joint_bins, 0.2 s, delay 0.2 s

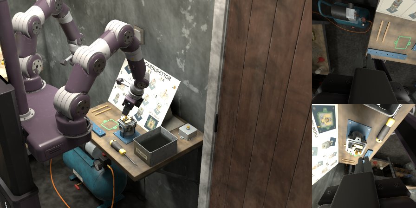R joints -11 37 22 103 52 32 23, 399 -29 167, -11 41 -91, -88 -47 -10, 5. L joints 26 15 48 90 0 26 -26, 380 342 179, 1 0 -100, -1 -100 0, 12. Torso joints 863. Base. Camera -500 -1341 1255, 53 64 -55, 77 -63 0

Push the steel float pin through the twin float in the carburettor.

143 141 132 118 153 141 126 1 128 128 128 128 128 128 128 32 128 128 128 128
